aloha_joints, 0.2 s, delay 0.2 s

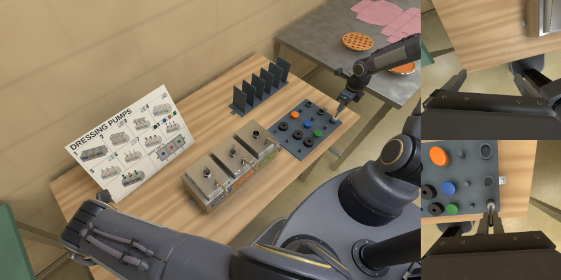R joints 58 35 13 101 -37 35 -19, 337 -508 97, 0 0 -100, 0 -100 0, 9. L joints 9 9 -25 101 -14 60 -47, 359 446 304, 0 0 -100, -35 -94 0, 110. Torso joints 587. Base. Camera 157 346 906, 45 -32 -83, -64 -76 -5
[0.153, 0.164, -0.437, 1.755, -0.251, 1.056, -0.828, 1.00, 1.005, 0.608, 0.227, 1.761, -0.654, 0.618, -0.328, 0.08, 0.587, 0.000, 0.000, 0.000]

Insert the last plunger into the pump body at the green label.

[0.153, 0.165, -0.437, 1.754, -0.251, 1.056, -0.828, 1.00, 0.910, 0.435, 0.300, 1.866, -0.620, 0.734, -0.212, 0.00, 0.587, 0.000, 0.000, -0.001]
